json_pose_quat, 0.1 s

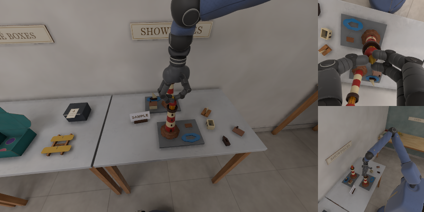R 583 -44 271, 0 1 -100, -29 96 1, 5, tips 0 -16 158, 15 12 159, -15 11 160. Base. Camera 138 0 651, 72 4 -69, 5 -100 0
{"arm": {"position": [0.583, -0.044, 0.271], "rotation": [0.001, -0.148, 0.989, 0.006], "gripper": 0.005, "thumb": [0.000, -0.016, 0.158], "index": [0.015, 0.012, 0.159], "middle": [-0.015, 0.011, 0.160]}, "base": [0.000, 0.000, 0.000]}

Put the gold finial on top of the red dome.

{"arm": {"position": [0.583, -0.044, 0.269], "gripper": 0.007, "thumb": [0.000, -0.018, 0.158], "index": [0.015, 0.014, 0.159], "middle": [-0.015, 0.013, 0.160]}}
